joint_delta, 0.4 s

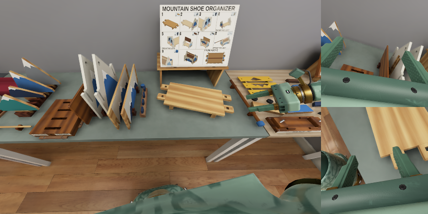R joints -26 62 46 102 -94 96 -95, 385 -457 179, 40 66 -64, 85 -52 -1, 66. L joints -1 48 47 136 -138 66 -5, 464 441 377, 99 -7 -11, -7 -100 5, 110. Torso joints 281. Base. Camera 163 -15 530, 61 -12 -78, -19 -98 0

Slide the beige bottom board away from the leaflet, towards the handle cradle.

R727572146291580442330500 L500499500500500500499500 B500500500
